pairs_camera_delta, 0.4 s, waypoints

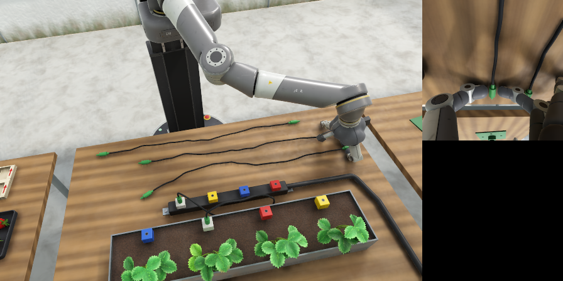R 484 28 973, 34 51 79, -18 -79 59, 17, tips 0 -21 157, 30 124 157, 0 20 160, -30 122 159. Base. Camera 1621, -5 -63 -78

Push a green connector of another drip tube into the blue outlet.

position x=+0 y=+2 z=+2 rotation rx=+0.1 ry=-0.3 rz=-0.3 grip=-12 thumb thumb_x=+0 thumb_y=+4 thumb_z=+1 index index_x=+0 index_y=+0 index_z=+0 middle middle_x=+0 middle_y=-8 middle_z=+0 ring ring_x=+0 ring_y=+3 ring_z=-2 | base forward=+0 left=+0 turn_left=+0.0
